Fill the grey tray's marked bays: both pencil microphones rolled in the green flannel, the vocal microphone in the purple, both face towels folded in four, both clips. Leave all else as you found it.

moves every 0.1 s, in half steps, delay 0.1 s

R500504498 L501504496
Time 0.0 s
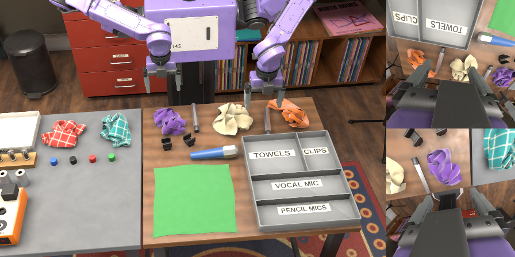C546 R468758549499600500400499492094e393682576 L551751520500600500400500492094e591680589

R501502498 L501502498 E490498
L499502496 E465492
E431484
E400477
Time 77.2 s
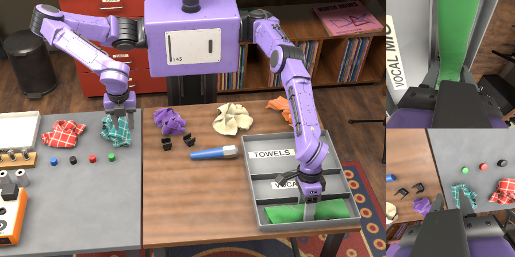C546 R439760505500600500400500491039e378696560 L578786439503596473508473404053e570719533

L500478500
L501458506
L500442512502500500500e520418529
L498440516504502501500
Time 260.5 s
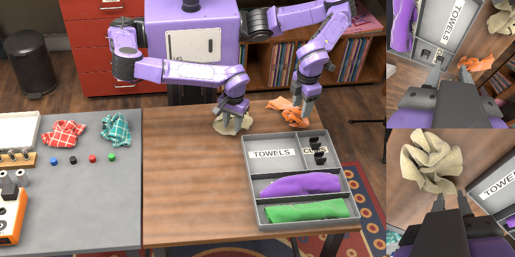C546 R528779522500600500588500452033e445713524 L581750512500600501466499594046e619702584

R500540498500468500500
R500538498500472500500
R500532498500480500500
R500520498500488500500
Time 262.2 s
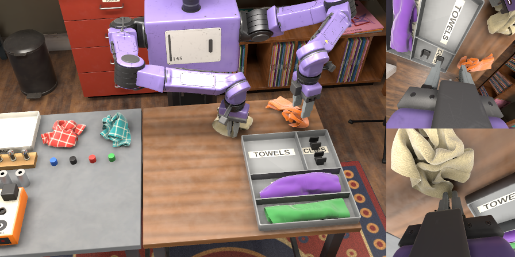C546 R529786522500600500596500472010e446719523 L581750512500600501466499594046e619702584

R505502497
R505502497500500500497
hold
hold
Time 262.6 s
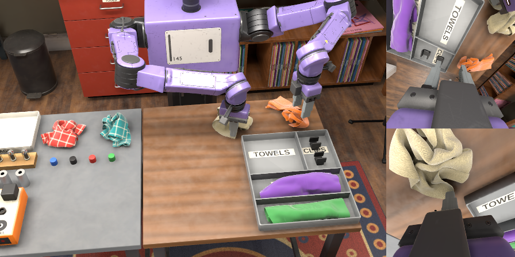C546 R529786522500600500596500472000e446720523 L581750512500600501466499594046e619702584

hold
hold
R500494498502492500507
R500484498502482498510e492496499
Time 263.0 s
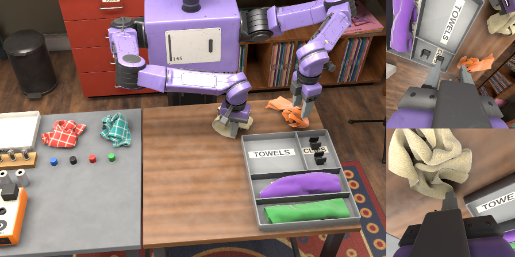C546 R530786522500600499596500472000e447720523 L581750512500600501466499594046e619702584

R501476496502468498500e492496499
R499476496500458500508e492498499
R501484496500454500500
R500494498500452500508
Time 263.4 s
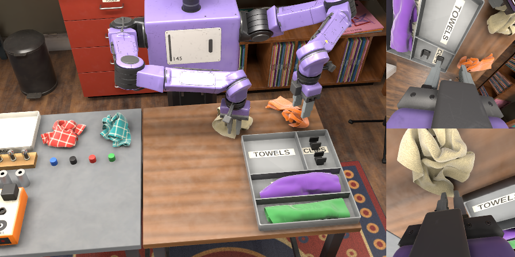C546 R529783521500600500599500487018e446720522 L581750512500600501466499594046e619702584

R503500496500452500500
R501504496500452500500
R503504494500456500500e502514498
R503508496500462500500
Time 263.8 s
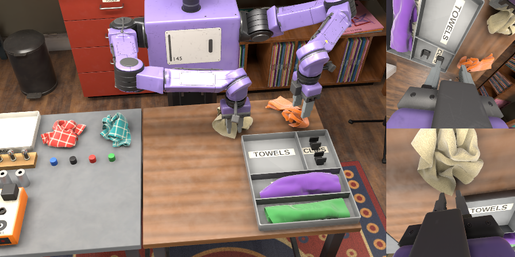C546 R529782521500600500599500515026e446722522 L581750512500600501466499594046e619702584

R501520496500470500500
R500530498500476500503
R500534498500482500500
R500530498500488500500
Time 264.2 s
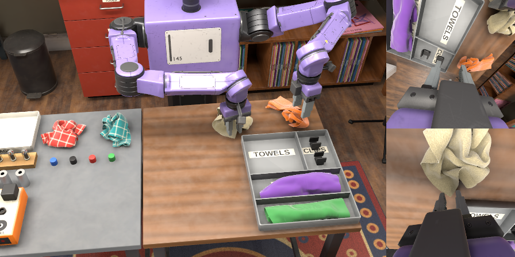C546 R530784521500600500594500535029e446727522 L581750512500600501466499594046e619702584

R502522498500492500500
hold
hold
hold
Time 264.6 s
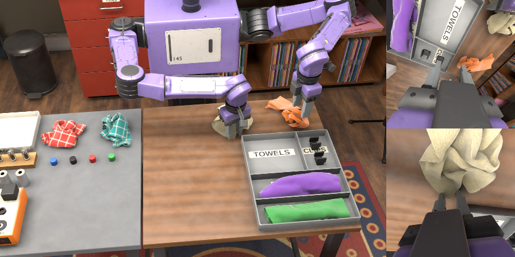C546 R530788521500600500591500540029e446729522 L581750512500600501466499594046e619702584

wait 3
R498506500
R494512501
R492516501
R494516501
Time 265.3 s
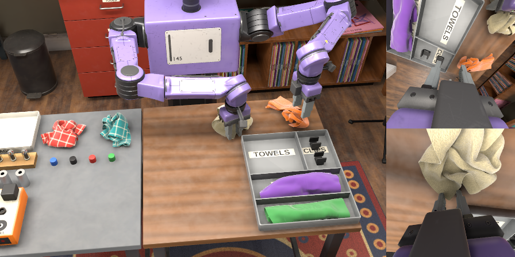C546 R529788522500600500591500540029e446729521 L581750512500600501466499594046e619702584

R498512500
R500510498
R500510498
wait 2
R500508498
R500508498502500500494
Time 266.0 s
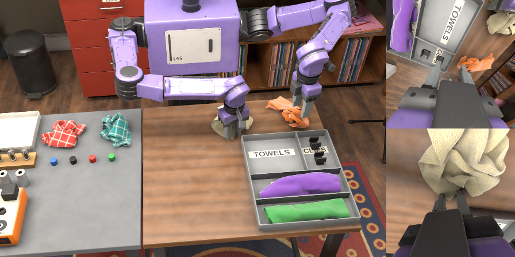C546 R529790522500600500591500540029e445730521 L581750513500600501466499594046e619702584

hold
hold
L501502496
R501508496500500500496
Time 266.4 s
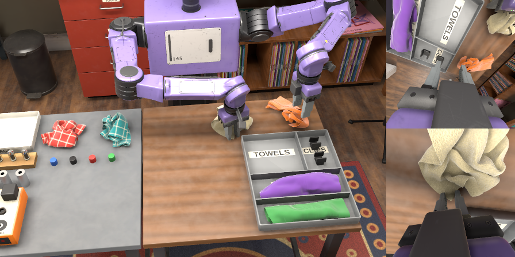C546 R529790522500600501591500540023e445730521 L581750512500600501466499594046e619702584

hold
hold
hold
R502508498500500500496
hold
